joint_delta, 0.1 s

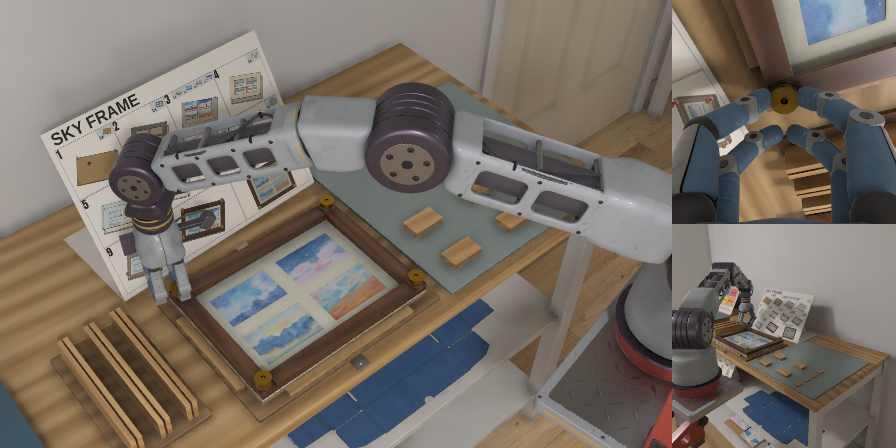R joints -32 67 45 0 68 -123, 936 408 860, 0 0 -100, -90 43 0, 19, tips 18 -17 146, 18 18 146, -18 9 143, -18 -9 143. Torso joints 403. Base. Camera 155 914 1919, 45 -53 -72, -76 -65 0

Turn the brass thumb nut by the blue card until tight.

R506506487501507793485t500510497i500485494m500495498r500504498 B500500500
